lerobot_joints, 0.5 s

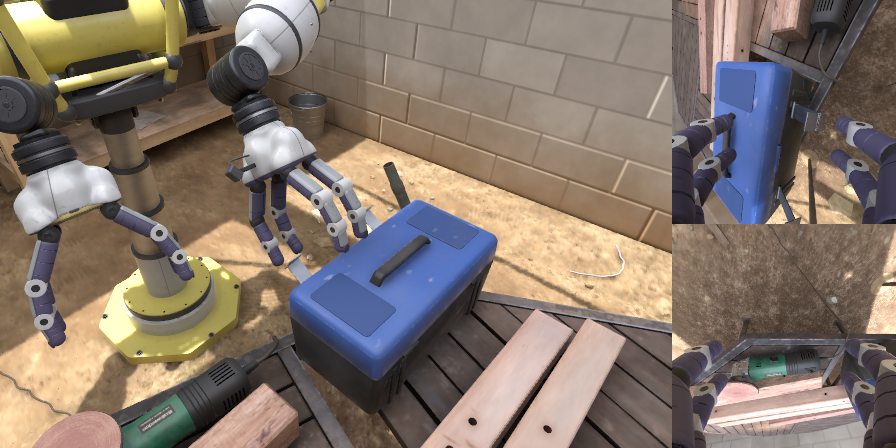R joints 110 44 -109 107 -102 68 163, 815 -290 167, 47 2 -88, 10 99 8, 193, tips 29 -109 235, 29 109 234, -29 109 235, -29 -109 235. L joints 109 12 -111 81 -106 65 -92, 947 39 185, 60 2 -80, -78 -21 -59, 160, tips 29 93 234, 29 -92 234, -29 -92 234, -29 92 234. Torso joints 559. Camera 1462 -378 749, -58 53 -62, 67 74 1
{"right_j1.pos": 110.5, "right_j2.pos": 43.9, "right_j3.pos": -108.5, "right_j4.pos": 107.0, "right_j5.pos": -102.3, "right_j6.pos": 67.9, "right_j7.pos": 163.3, "right_grip.pos": 96, "right_thumb_x.pos": 29.5, "right_thumb_y.pos": -109.1, "right_thumb_z.pos": 234.7, "right_index_x.pos": 29.5, "right_index_y.pos": 109.2, "right_index_z.pos": 234.4, "right_middle_x.pos": -29.5, "right_middle_y.pos": 108.7, "right_middle_z.pos": 234.5, "right_ring_x.pos": -29.5, "right_ring_y.pos": -108.5, "right_ring_z.pos": 234.7, "left_j1.pos": 108.7, "left_j2.pos": 12.1, "left_j3.pos": -110.9, "left_j4.pos": 80.8, "left_j5.pos": -105.8, "left_j6.pos": 64.6, "left_j7.pos": -91.8, "left_grip.pos": 79, "left_thumb_x.pos": 29.4, "left_thumb_y.pos": 92.8, "left_thumb_z.pos": 234.3, "left_index_x.pos": 29.5, "left_index_y.pos": -92.3, "left_index_z.pos": 234.4, "left_middle_x.pos": -29.5, "left_middle_y.pos": -92.3, "left_middle_z.pos": 234.4, "left_ring_x.pos": -29.5, "left_ring_y.pos": 92.4, "left_ring_z.pos": 234.4, "t1.pos": 559.1}

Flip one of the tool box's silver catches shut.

{"right_j1.pos": 110.5, "right_j2.pos": 44.0, "right_j3.pos": -108.5, "right_j4.pos": 107.0, "right_j5.pos": -102.3, "right_j6.pos": 67.9, "right_j7.pos": 163.3, "right_grip.pos": 95, "right_thumb_x.pos": 29.5, "right_thumb_y.pos": -108.5, "right_thumb_z.pos": 234.7, "right_index_x.pos": 29.5, "right_index_y.pos": 108.7, "right_index_z.pos": 234.5, "right_middle_x.pos": -29.5, "right_middle_y.pos": 108.1, "right_middle_z.pos": 234.6, "right_ring_x.pos": -29.5, "right_ring_y.pos": -107.9, "right_ring_z.pos": 234.8, "left_j1.pos": 104.2, "left_j2.pos": 14.0, "left_j3.pos": -105.3, "left_j4.pos": 67.9, "left_j5.pos": -96.2, "left_j6.pos": 57.7, "left_j7.pos": -109.8, "left_grip.pos": 79, "left_thumb_x.pos": 29.4, "left_thumb_y.pos": 92.9, "left_thumb_z.pos": 234.3, "left_index_x.pos": 29.5, "left_index_y.pos": -92.7, "left_index_z.pos": 234.3, "left_middle_x.pos": -29.5, "left_middle_y.pos": -92.7, "left_middle_z.pos": 234.3, "left_ring_x.pos": -29.5, "left_ring_y.pos": 92.7, "left_ring_z.pos": 234.3, "t1.pos": 559.2}
